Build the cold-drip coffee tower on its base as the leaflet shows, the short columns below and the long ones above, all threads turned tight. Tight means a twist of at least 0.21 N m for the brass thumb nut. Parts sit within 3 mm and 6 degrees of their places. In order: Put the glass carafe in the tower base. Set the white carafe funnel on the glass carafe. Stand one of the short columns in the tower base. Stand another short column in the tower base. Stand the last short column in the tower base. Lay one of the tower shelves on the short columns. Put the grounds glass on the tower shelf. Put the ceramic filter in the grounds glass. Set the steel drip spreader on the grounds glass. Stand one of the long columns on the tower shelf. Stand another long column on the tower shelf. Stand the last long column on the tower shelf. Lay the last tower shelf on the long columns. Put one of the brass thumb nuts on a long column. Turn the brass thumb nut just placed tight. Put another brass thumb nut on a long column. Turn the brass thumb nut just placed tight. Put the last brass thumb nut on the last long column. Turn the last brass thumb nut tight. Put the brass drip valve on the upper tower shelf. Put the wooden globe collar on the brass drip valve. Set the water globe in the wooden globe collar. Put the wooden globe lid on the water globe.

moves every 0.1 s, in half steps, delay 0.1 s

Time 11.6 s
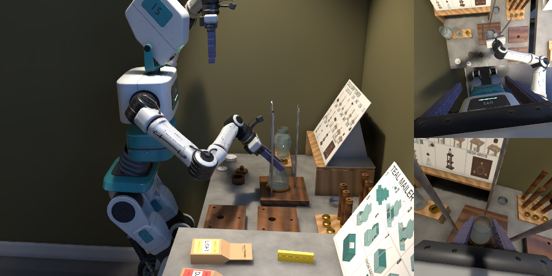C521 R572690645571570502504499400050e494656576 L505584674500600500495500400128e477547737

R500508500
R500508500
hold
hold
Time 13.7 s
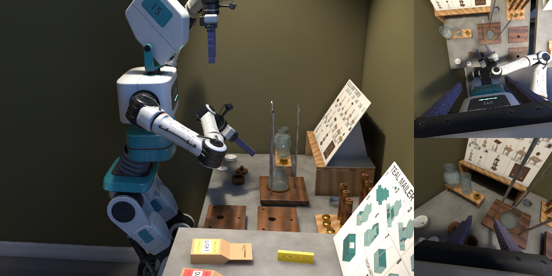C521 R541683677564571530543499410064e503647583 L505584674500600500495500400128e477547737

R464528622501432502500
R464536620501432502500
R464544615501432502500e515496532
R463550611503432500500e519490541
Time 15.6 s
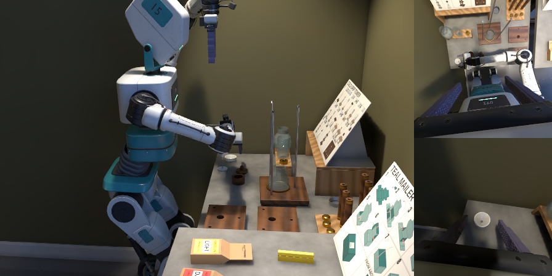C521 R524709732509571570599500487088e510647612 L505584674500600500495500400128e477547737

R503538526
R503534523
R502530522
R501518512
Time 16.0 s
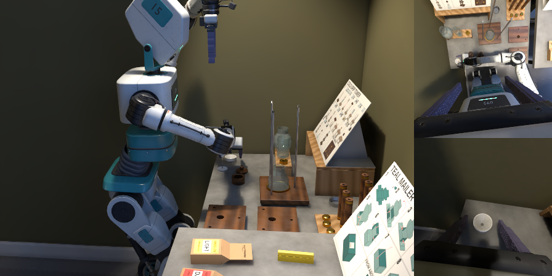C521 R525716738509571570599500487088e509651619 L505584674500600500495500400128e477547737

hold
hold
R500500500500500500461
R501500502
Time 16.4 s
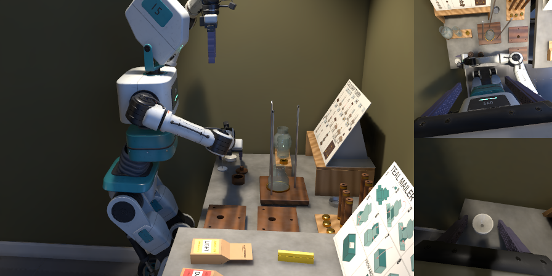C521 R525718738509571570599500487088e508652619 L505584674500600500495500400128e477547737

hold
hold
hold
hold
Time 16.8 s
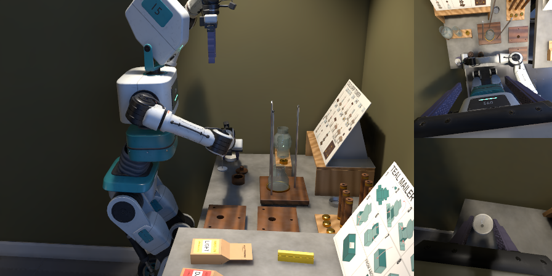C521 R525718739509571570599500487056e508652619 L505584674500600500495500400128e477547737

hold
R500500500500500500493
R500500500500500500504
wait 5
R501472494
R502444483500502500500
R509436457500510500500
R514444433500522500500e506480429
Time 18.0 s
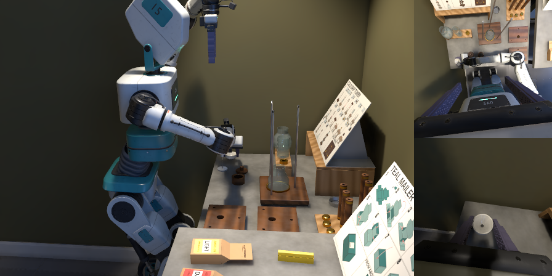C521 R525710736510571570599500486056e510648613 L505584674500600500495500400128e477547737

R518450422500534500500
R521456423500544500500
R521460423501548502500
R522460421500550500500
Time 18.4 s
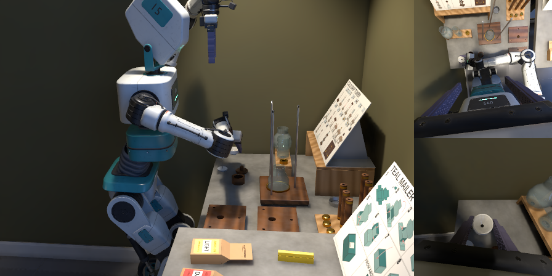C521 R529699719529571565591500459056e508649599 L505584674500600500495500400128e477547737

R524460420500550500500
R521462420500550500500e491504476
R520464418500550500500
R521466417498550501500
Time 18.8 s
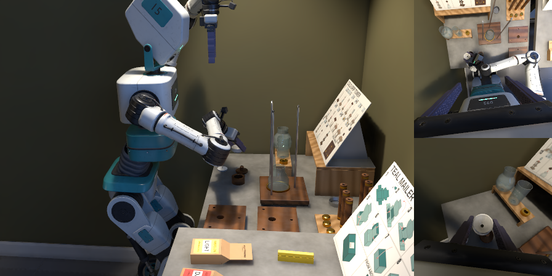C521 R534691702550570550570500429056e505651593 L505584674500600500495500400128e477547737

R519470414498550501500
R518474412498550501500
R516478411500550500500e501490494
R518482410500552500500e511470494
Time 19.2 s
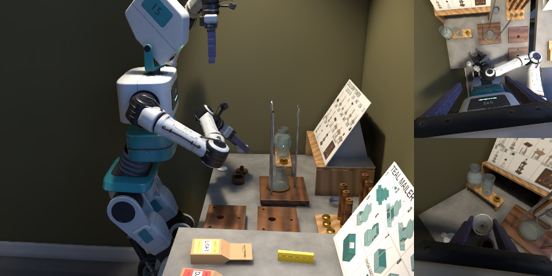C521 R538684683565571529540501408056e504651590 L505584674500600500495500400128e477547737

R517488408497552500500e517458489
R517494405498550501500e514452486
R520500400498544501500e508442468
R529502398498538501500e501432456
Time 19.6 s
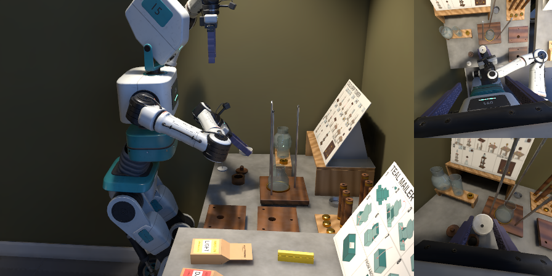C521 R541681663571570504504501400056e507640585 L505584674500600500495500400128e477547737

R545502419498524501500e493438449
R559502443e485460456
R570502466
R576502481
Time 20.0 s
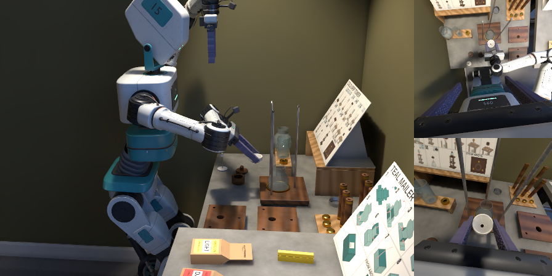C521 R552682647570571493490500401056e504631576 L505584674500600500495500400128e477547737

R578502489
R573504493
R556506497
R537510499
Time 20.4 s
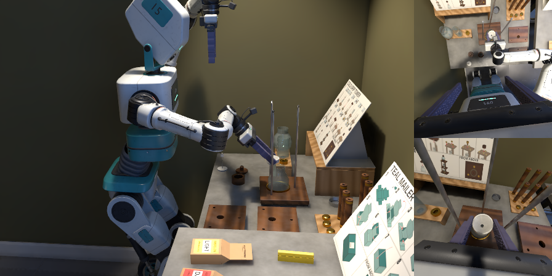C521 R568683644570571493489500401056e504630576 L505584674500600500495500400128e477547737

R518508501
R506502501
hold
hold
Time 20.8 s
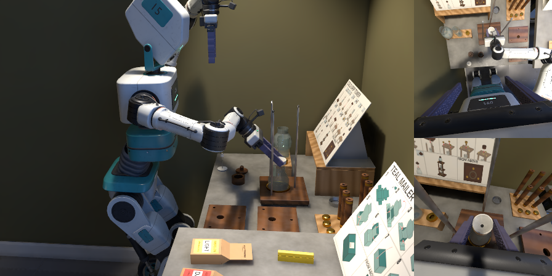C521 R572684644570571493490500400056e505631577 L505584674500600500495500400128e477547737

R500500500
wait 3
R500504500
R500506503
R500508503
